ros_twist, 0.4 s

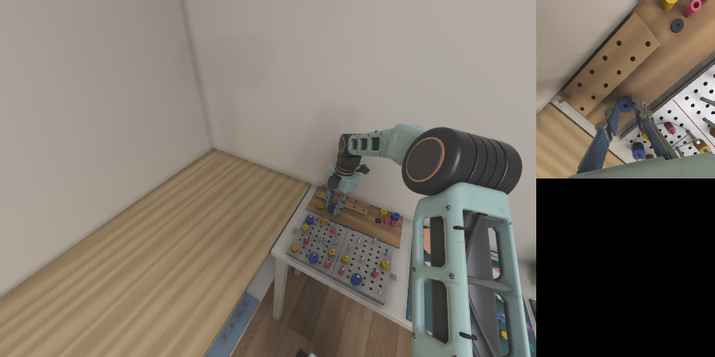R 565 299 30, 0 0 -100, -38 -93 0, 27. Base. Camera -13 185 647, 60 45 -66, 60 -80 0

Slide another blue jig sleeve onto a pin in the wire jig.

twist: {linear: {x: -0.033, y: -0.091, z: 0.091}, angular: {x: 0.02, y: 0.01, z: 0.23}}
gripper: {position: 0.022}
cmd_vel: {linear: {x: 0.000, y: 0.000}, angular: {z: 0.000}}
